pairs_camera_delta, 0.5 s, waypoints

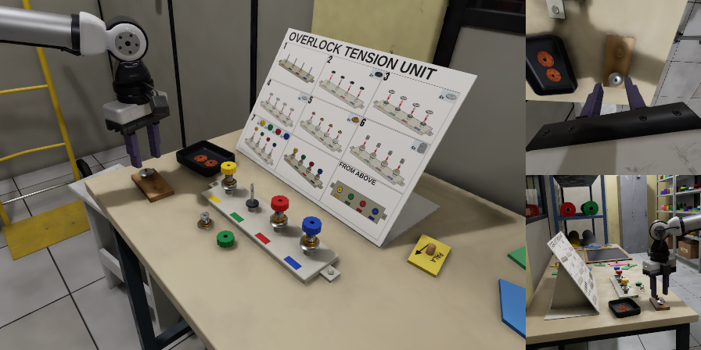R -233 -38 716, -2 85 53, -54 44 -72, 39. Camera 417, 3 -84 -54

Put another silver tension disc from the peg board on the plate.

position x=-5 y=+24 z=+13 rotation rx=-0.4 ry=-0.1 rz=+0.1
